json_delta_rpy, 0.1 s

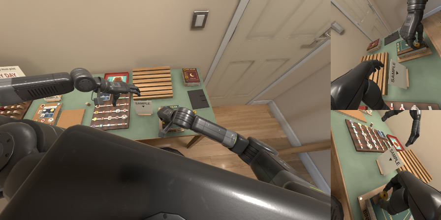R 280 98 78, 0 -1 -100, 51 86 0, 10, tips 15 29 124, 15 63 126, 7 44 65, -10 42 57, -22 41 53. L 308 314 165, 0 -1 -100, -72 69 -1, 96, tips 15 23 116, 22 -117 117, 4 -117 119, -13 -118 115, -28 -113 96. Base. Head 17 62. Camera 52 21 669, 45 14 -88, 29 -96 0

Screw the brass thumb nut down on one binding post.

{"right": {"rotation": {"roll": 0.1, "pitch": -0.1, "yaw": -10.3}, "grip": 0.00, "thumb": {"thumb_x": -0.4, "thumb_y": -1.2, "thumb_z": 0.5}, "index": {"index_x": 0.0, "index_y": 1.6, "index_z": 0.1}}}
